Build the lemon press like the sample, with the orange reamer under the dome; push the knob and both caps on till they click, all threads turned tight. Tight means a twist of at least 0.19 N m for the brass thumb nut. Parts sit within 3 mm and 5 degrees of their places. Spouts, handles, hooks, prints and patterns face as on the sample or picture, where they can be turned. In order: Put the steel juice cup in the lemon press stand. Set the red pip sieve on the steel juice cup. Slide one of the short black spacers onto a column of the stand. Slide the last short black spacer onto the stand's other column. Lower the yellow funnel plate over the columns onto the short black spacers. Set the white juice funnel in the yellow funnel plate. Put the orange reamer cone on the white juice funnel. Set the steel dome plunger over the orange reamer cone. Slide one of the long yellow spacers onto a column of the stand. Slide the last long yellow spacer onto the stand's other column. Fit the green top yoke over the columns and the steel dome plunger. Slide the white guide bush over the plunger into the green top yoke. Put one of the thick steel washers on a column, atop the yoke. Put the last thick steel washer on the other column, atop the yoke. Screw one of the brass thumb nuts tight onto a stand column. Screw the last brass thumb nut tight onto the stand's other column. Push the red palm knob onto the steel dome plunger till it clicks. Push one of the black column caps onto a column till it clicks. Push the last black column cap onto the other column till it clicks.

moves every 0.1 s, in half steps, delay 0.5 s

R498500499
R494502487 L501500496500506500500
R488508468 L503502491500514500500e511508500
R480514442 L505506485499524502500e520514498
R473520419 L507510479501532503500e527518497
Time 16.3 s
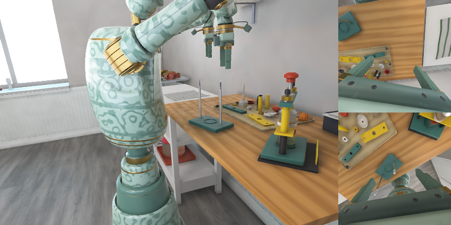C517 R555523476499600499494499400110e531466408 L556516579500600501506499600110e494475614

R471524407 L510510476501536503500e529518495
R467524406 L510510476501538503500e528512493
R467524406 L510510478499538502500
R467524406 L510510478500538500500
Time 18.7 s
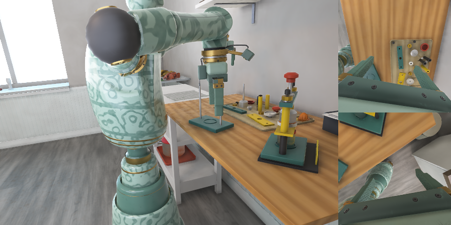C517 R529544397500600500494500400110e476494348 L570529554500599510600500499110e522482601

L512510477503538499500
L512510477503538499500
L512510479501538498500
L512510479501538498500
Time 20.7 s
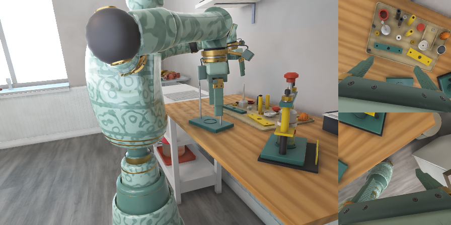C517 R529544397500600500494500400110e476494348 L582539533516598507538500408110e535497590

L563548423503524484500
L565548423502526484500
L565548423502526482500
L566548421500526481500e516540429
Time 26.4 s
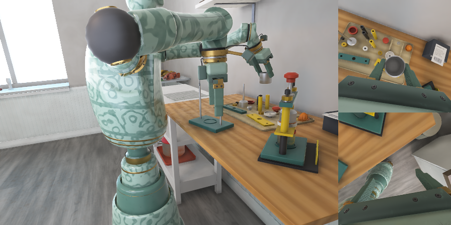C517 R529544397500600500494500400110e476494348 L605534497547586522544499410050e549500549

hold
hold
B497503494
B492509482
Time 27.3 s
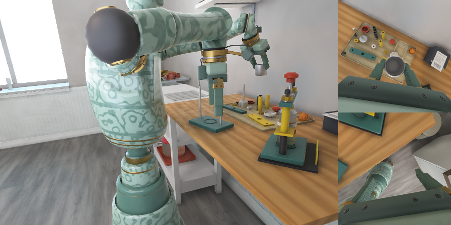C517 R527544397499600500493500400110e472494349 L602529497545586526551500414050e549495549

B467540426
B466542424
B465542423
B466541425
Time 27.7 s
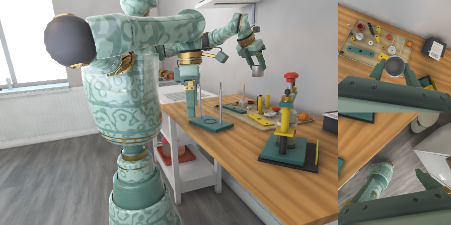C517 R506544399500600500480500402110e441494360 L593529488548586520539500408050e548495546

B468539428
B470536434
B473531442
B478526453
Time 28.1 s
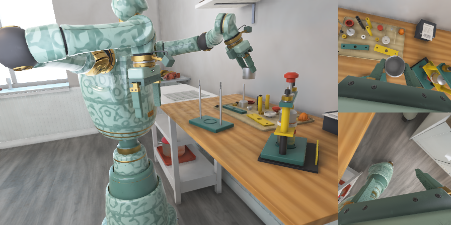C517 R473544408500600500458500409110e401494385 L578529476551586509517500402050e547495542

B483520463
B488513475
B494506488
hold
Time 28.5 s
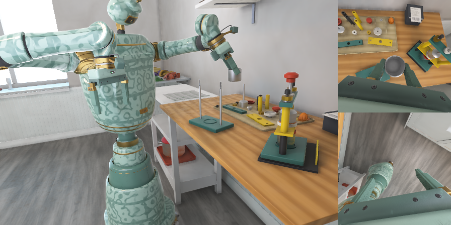C517 R444544424500600500440500420110e370494414 L561529468552586498496499400050e544495539

hold
hold
hold
hold
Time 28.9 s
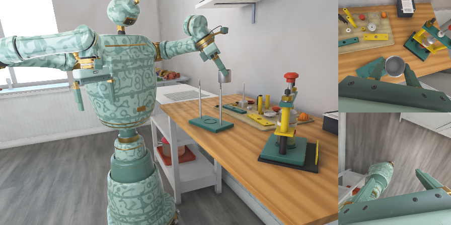C517 R432544433500600500433500426110e360494428 L553529466551586492486499401050e544495538

hold
hold
L475496504
L450494510500498500500
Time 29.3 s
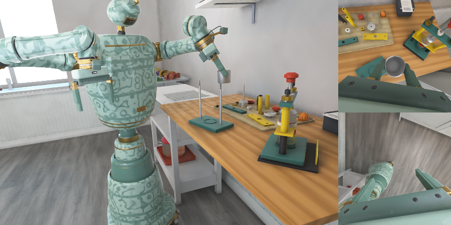C517 R432544433500600500433500426110e360494427 L553529465551586493486499401050e544495538

L431508522500492500500
L429530534500482500500
L454556541500472500500
L485574543499464502500
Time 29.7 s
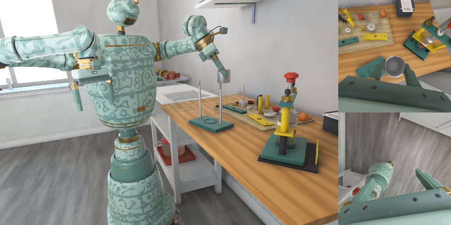C517 R432544433500600500433500426110e360494427 L553529465551586493487499401050e543494538

L505586546501462503500
L514586545501462503500e511536506
L514586545500464500500
L512586544500464500500
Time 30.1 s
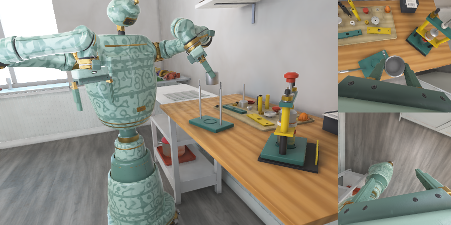C517 R432544433500600500433500426110e360494427 L539533470552585496495498400050e542489537

L513584543500464500500
L513578541500464500500
L510564533498470499500
L506548525497478501500
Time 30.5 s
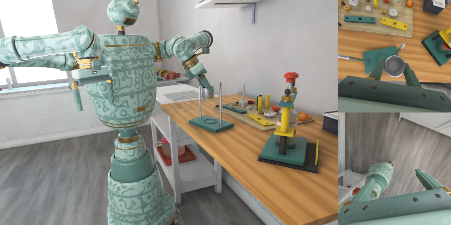C517 R432544433500600500433500426110e360494427 L540551480550586511523499403050e544496539

L503528516499488502500
L501514509500494500500
hold
L499500502
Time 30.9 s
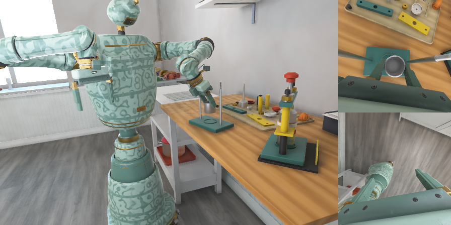C517 R432544433500600500433500426110e360494427 L543569489546586523548498412050e546503540

hold
hold
hold
L497508501
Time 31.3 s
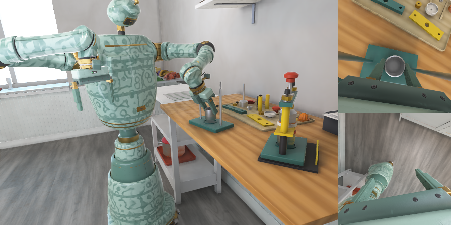C517 R432544433500600500433500426110e360494427 L543575492543586526555498417050e546505541

L495516502
L497518503
L499516502
hold
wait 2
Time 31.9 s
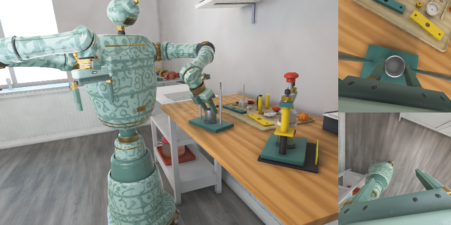C517 R432544433500600500433500426110e360494427 L543576492543586526555498416050e546507541

L500500500500500500500
hold
hold
hold
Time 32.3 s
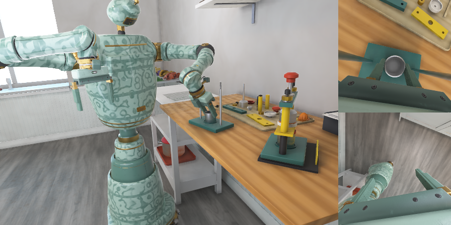C517 R432544433500600500433500426110e360494427 L543579492544586527555498416050e546508541

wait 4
L500498500500500500510
hold
hold
L499486502
L499466504
L497438501
L497412501
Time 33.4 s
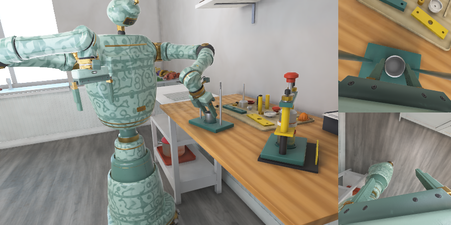C517 R432544433500600500433500426110e360494427 L543579492544586527555498416060e546508541

L499396502
L499394502
L497394501
L499394502e488426515
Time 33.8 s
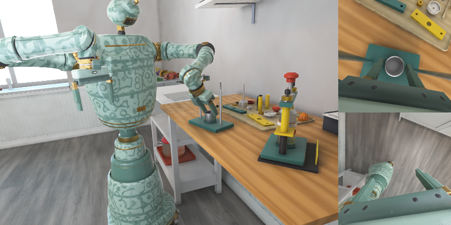C517 R432544433500600500433500426110e360494427 L543574492544586527555498416060e546502541

L509402512499498502500e495438526
L522414527496496505509e506448544
L541450546495494507500e524478564
L559494563495494509500
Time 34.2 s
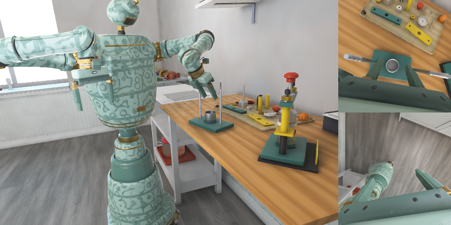C517 R432544433500600500433500426110e360494427 L543552492544586526555498416060e545485543

L567526570494494511500
L566540572494492511500
L565542569492492510500
L563542569492492510500
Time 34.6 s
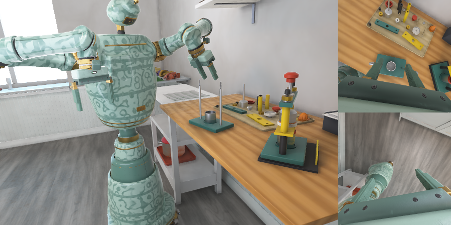C517 R432544433500600500433500426110e360494427 L546532496541588525556497417069e547475553

L565542569492494510500
L565542569492494510500
L565542569492492510500
L565542569492492510500
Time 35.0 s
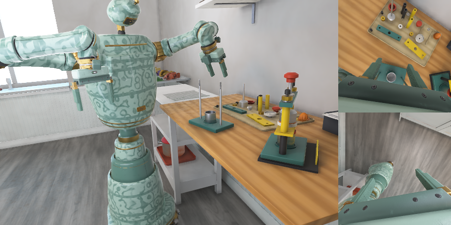C517 R432544433500600500433500426110e360494428 L560538511533592523561498420069e556484572

L563542569492492510500
L564540567490494509500
L565540567490494509500
L565540567491492507500
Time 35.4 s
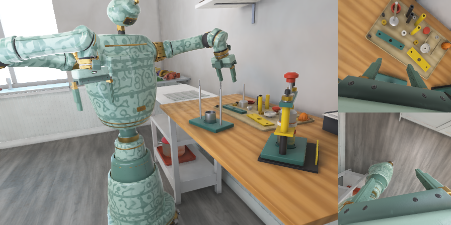C517 R432544433500600500433500426110e360494428 L574547526524595519565498424069e558495590

L564542567491492507500
L564542567490494509500
L564540567490494509500
L563540569491492507500
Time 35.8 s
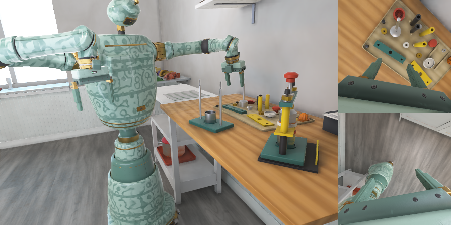C517 R432544433500600500433500426110e360494428 L588556541516598514569499427069e557502603

L562542564489492507500
L561544562489494507500
L547546548492496506500
L529544527
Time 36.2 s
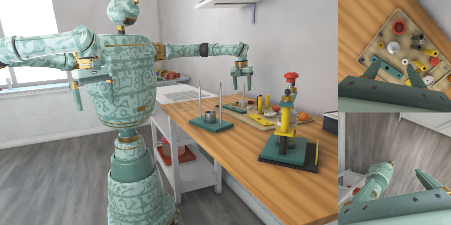C517 R432544433500600500433500426110e360494428 L602566556508599508572500431069e554507610

L513534511498498499500
L504522501
L500510500
hold
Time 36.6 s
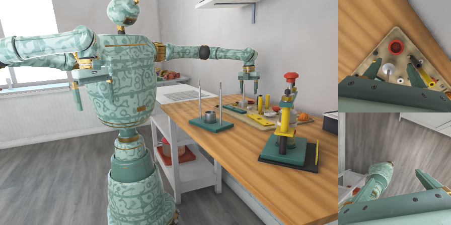C517 R432544433500600500433500426110e360494428 L615575570501600501576500435069e555511609

hold
hold
L500500500
hold
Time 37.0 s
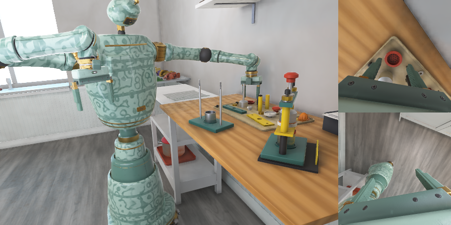C517 R432544433500600500433500426110e360494427 L618582572501600500577499436069e555513607

hold
L498500499
L497512503502500501500
L497526508
L500530506
L499524502
L499512502
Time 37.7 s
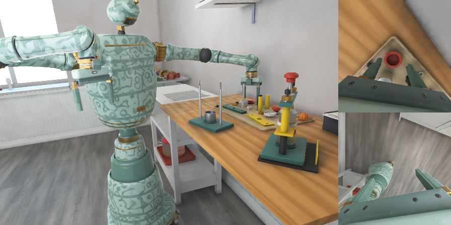C517 R432544433500600500433500426110e360494427 L618582572501600500577499436069e555514607

L500502500
hold
L498500499500500500494
hold
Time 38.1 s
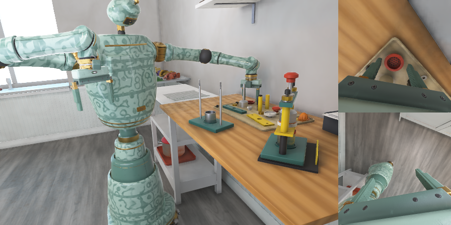C517 R432544433500600500433500426110e360494427 L617587573500600501577500436069e555516606

L499498502500500500494
hold
L500498500500500500494
hold
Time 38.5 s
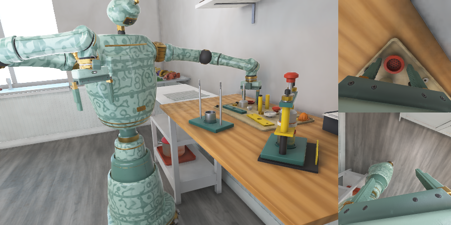C517 R432544433500600500433500426110e360494427 L617588573501600500577500436068e555516606

L500500500500500500494
hold
L498500499500500500494
hold
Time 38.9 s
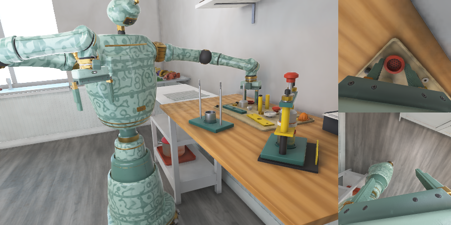C517 R432544433500600500433500426110e360494427 L617588573500600500577500436053e555516606

hold
L499476502
L499448502
L500418500
L499400502
L497392501
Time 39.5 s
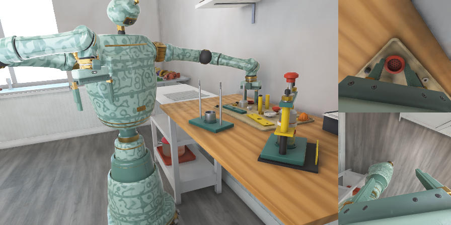C517 R432544433500600500433500426110e360494427 L617588573500600501577500436053e555516606

L496392499e502458505
L481402481500498500500e500460506
L463416461500494500500
L444446442502492501500
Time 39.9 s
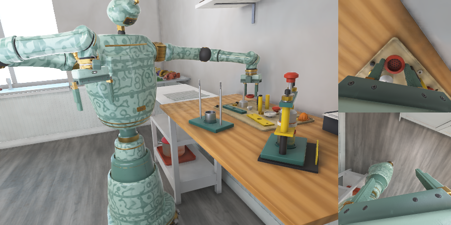C517 R432544433500600500433500426110e360494427 L617573573501600500577500436053e554510609

L432476428501492503500
L427494419499490502500
L425500419499490502500
L424502420499490502500
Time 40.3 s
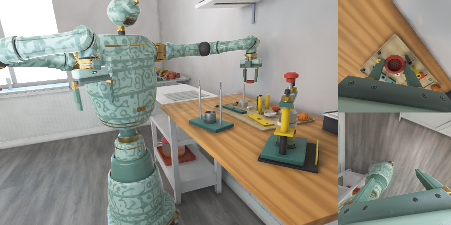C517 R432544433500600500433500426110e360494427 L613552569502600500578499438053e554502611

L422504420499490502500
L423504418497490501500
L425502419499490502500
L425502419499490502500e512484449
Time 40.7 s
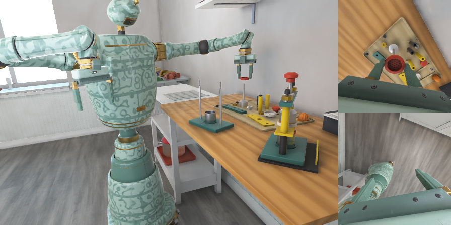C517 R432544433500600500433500426110e360494427 L599548553502600501582499443053e554501610

L424502420500490500500e510484446
L424502420498490499500
L424502420497490501500
L424500420499490502500
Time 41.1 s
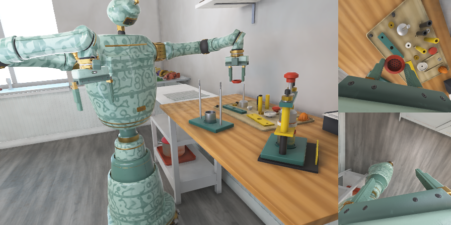C517 R432544433500600500433500426110e360494427 L583549536502600500586499450053e557500603

L426500421499490502500
L426502421500490500500
L425504423500490500500
L430520427498490499500
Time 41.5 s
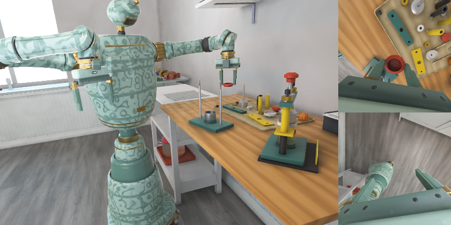C517 R432544433500600500433500426110e360494427 L567550518502600500590498456053e559497590

L441538437497492501500
L463550461
L484552486
L498538499498500499500
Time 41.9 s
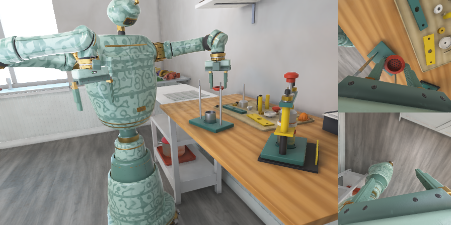C517 R432544433500600500433500426110e360494427 L551550501502600500593499463053e558495573

L501520503
hold
L500502500
hold
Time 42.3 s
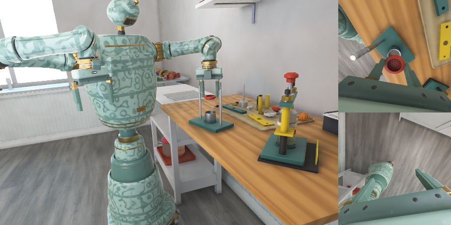C517 R432544433500600500433500426110e360494427 L542560491501600500594499467053e556499562

hold
hold
L499518502
L499538502
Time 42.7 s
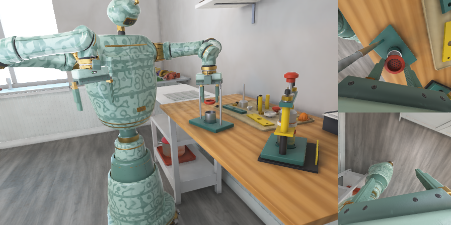C517 R432544433500600500433500426110e360494427 L542563492502600499594498467053e556501563

L499542502
L500534500
L499528502
L499524502
hold
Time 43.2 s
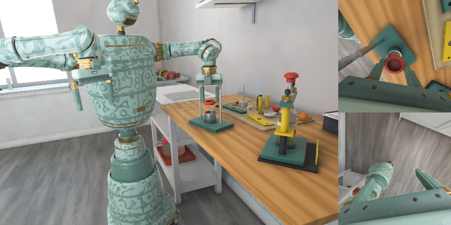C517 R432544433500600500433500426110e360494427 L542565492501600499594498467053e556504562

L500504500
hold
hold
L500498500500500500510
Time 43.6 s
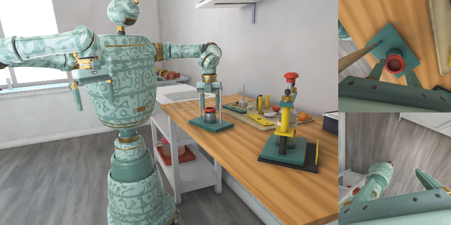C517 R432544433500600500433500426110e360494427 L542573492501600499594498467053e556508562

hold
hold
hold
L499494502
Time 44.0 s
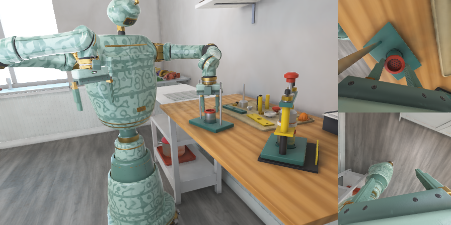C517 R432544433500600500433500426110e360494427 L542574492502600499594498467053e556508562

L499474502
L499448502
L498420499
L501402503
L519404517507504498500
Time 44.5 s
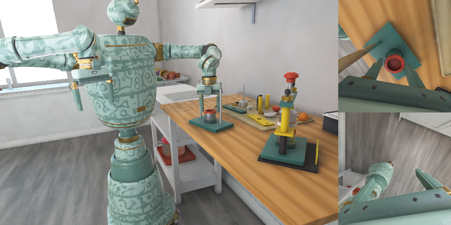C517 R432544433500600500433500426110e360494427 L542574492501600499594498467063e556508562

L541420534512510496494
L565456550517514493500
L584492563522518491494
L591514568525520488500
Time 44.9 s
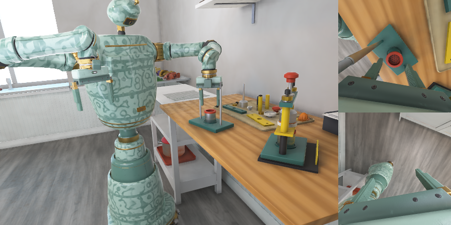C517 R432544433500600500433500426110e360494427 L542561492502600499594498467063e556498563

L593522568525520488494
L591524568524520487500
L593524568522520485494
L593524568521520482500
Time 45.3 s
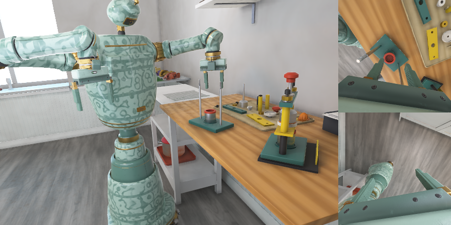C517 R432544433500600500433500426110e360494427 L553547500506600508591498459050e557491568

L593524567521520482500
L593524567521520482500
L593524567521520482500
L593522567519520481500
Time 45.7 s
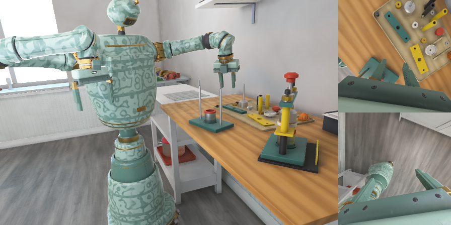C517 R432544433500600500433500426110e360494427 L572552514517596524584499446038e558495574

L594522565518520479497
L592522564518520479500
L587520560517520481500
L572516549512518483500
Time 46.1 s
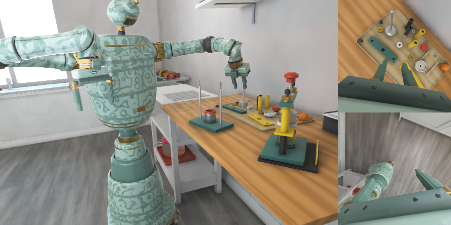C517 R432544433500600500433500426110e360494427 L592557529532588535575499434039e559500581

L555512536509514486500
L534508523506508489500
L517504512503504492500
L507500505
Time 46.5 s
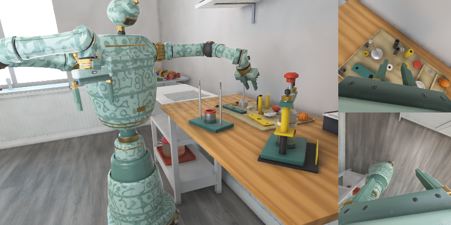C517 R432544433500600500433500426110e360494427 L612561543549577541565500424036e559507587

L502500501
hold
hold
hold
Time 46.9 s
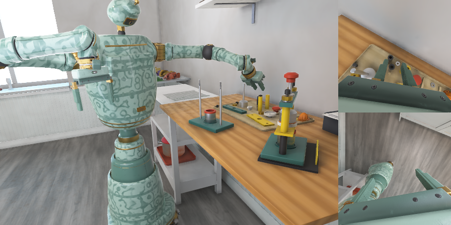C517 R432544433500600500433500426110e360494427 L622563550558570541558500419036e559509590

hold
L499516502500502500500
L499532504
L499544504
L497544501
L497540501
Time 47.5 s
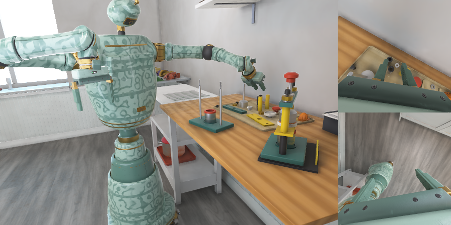C517 R432544433500600500433500426110e360494427 L623563550559570541558499418036e559509590

L499528502
L499514502
hold
hold
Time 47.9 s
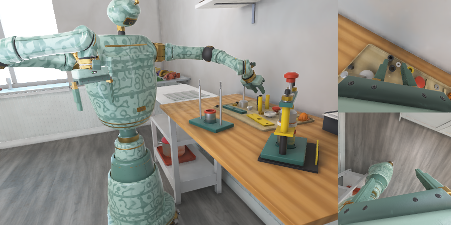C517 R432544433500600500433500426110e360494427 L623571550559570540557499418036e558513590

L498500499499500502492
hold
L500498500500500500492
hold
